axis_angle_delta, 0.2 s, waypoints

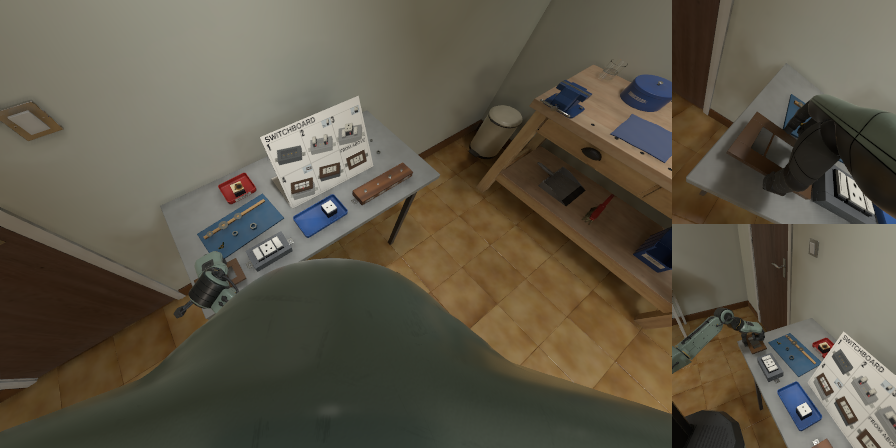R 365 384 48, 3 3 -100, 85 52 4, 54, tips 20 4 149, 20 103 150, 8 53 81, -13 49 72. Base. Camera 96 -2 875, 49 -2 -87, -3 -100 0

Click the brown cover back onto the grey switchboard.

position: 1.1 -1.6 2.9; rotation: 0.75 -0.66 0.03 7.2; gripper: 4.0; thumb: 0.1 3.3 -0.3; index: 0.3 -3.3 -0.5; middle: 0.0 0.0 -0.3; ring: 0.0 0.1 -0.3
base: 0.0 0.0 0.0
